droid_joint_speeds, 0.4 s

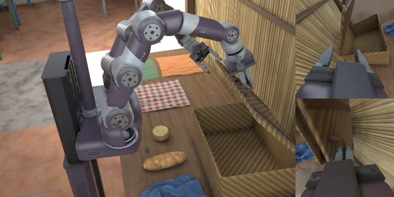R joints -8 20 -1 92 -4 46 -80, 548 -131 414, 41 1 -91, 91 0 41, 12. L joints 27 35 12 100 -100 -79 -11, 512 180 339, 41 -88 -25, -72 -14 -68, 70. Torso joints 768. Base. Camera 119 -1077 1011, 5 84 -54, 99 -11 -8

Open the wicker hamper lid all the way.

[0.00, 0.00, 0.00, 0.00, 0.00, 0.00, 0.00, 1.00, -0.12, 0.07, -0.01, -0.08, 0.09, 0.05, 0.04, 0.33, 0.000, 0.000, 0.000, 0.000]
